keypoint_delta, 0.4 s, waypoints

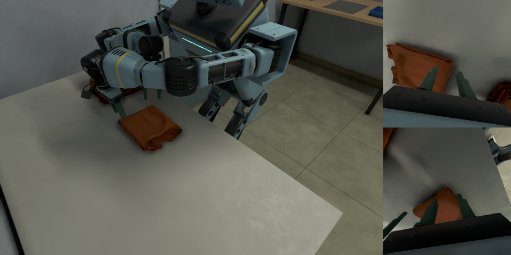R -165 575 823, -6 97 -25, 96 12 27, 46. L -281 577 722, 19 98 -4, -65 15 74, 46. Base. Camera 1443, 0 67 74, 100 0 0

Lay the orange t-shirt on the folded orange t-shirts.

R501503499507514552493486448 L500500500 B500500500
